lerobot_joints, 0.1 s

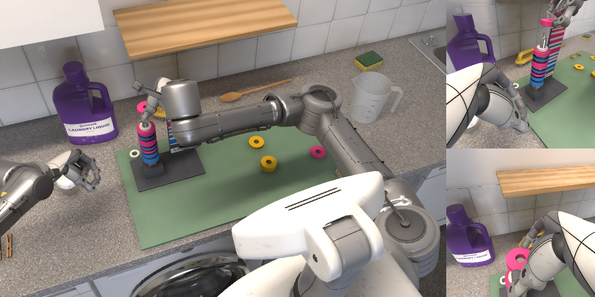R joints 79 28 -63 108 37 -97 132, 692 72 288, 32 47 -82, 82 -57 0, 25, tips 15 22 122, 17 77 123, 7 48 68, -11 46 60. L joints 56 82 -57 117 105 -38 28, 596 242 184, -23 -53 -82, -92 40 0, 0, tips 18 -43 122, 20 -56 123, 7 -47 73, -10 -44 65. Torso joints 792. Camera -78 221 1054, 57 -28 -77, -41 -91 3
{"right_j1.pos": 79.2, "right_j2.pos": 28.4, "right_j3.pos": -62.7, "right_j4.pos": 108.0, "right_j5.pos": 36.6, "right_j6.pos": -97.1, "right_j7.pos": 132.2, "right_grip.pos": 24, "right_thumb_x.pos": 15.0, "right_thumb_y.pos": 21.6, "right_thumb_z.pos": 121.8, "right_index_x.pos": 17.2, "right_index_y.pos": 77.1, "right_index_z.pos": 122.9, "right_middle_x.pos": 6.7, "right_middle_y.pos": 48.3, "right_middle_z.pos": 67.8, "right_ring_x.pos": -10.7, "right_ring_y.pos": 46.0, "right_ring_z.pos": 60.2, "left_j1.pos": 55.7, "left_j2.pos": 81.7, "left_j3.pos": -56.6, "left_j4.pos": 117.3, "left_j5.pos": 105.4, "left_j6.pos": -37.6, "left_j7.pos": 28.4, "left_grip.pos": 0, "left_thumb_x.pos": 18.4, "left_thumb_y.pos": -42.7, "left_thumb_z.pos": 121.5, "left_index_x.pos": 20.2, "left_index_y.pos": -55.7, "left_index_z.pos": 123.2, "left_middle_x.pos": 7.2, "left_middle_y.pos": -47.0, "left_middle_z.pos": 73.4, "left_ring_x.pos": -10.5, "left_ring_y.pos": -44.3, "left_ring_z.pos": 65.4, "t1.pos": 792.5}

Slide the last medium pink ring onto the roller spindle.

{"right_j1.pos": 79.6, "right_j2.pos": 27.3, "right_j3.pos": -63.5, "right_j4.pos": 106.6, "right_j5.pos": 35.9, "right_j6.pos": -96.4, "right_j7.pos": 132.7, "right_grip.pos": 10, "right_thumb_x.pos": 15.8, "right_thumb_y.pos": 29.1, "right_thumb_z.pos": 120.4, "right_index_x.pos": 18.2, "right_index_y.pos": 69.9, "right_index_z.pos": 121.2, "right_middle_x.pos": 6.7, "right_middle_y.pos": 48.3, "right_middle_z.pos": 67.7, "right_ring_x.pos": -10.7, "right_ring_y.pos": 45.6, "right_ring_z.pos": 60.6, "left_j1.pos": 55.8, "left_j2.pos": 81.7, "left_j3.pos": -56.7, "left_j4.pos": 117.5, "left_j5.pos": 105.2, "left_j6.pos": -37.5, "left_j7.pos": 28.8, "left_grip.pos": 1, "left_thumb_x.pos": 18.4, "left_thumb_y.pos": -43.8, "left_thumb_z.pos": 121.6, "left_index_x.pos": 20.0, "left_index_y.pos": -53.3, "left_index_z.pos": 122.2, "left_middle_x.pos": 7.1, "left_middle_y.pos": -47.0, "left_middle_z.pos": 74.1, "left_ring_x.pos": -10.5, "left_ring_y.pos": -44.4, "left_ring_z.pos": 66.0, "t1.pos": 791.6}
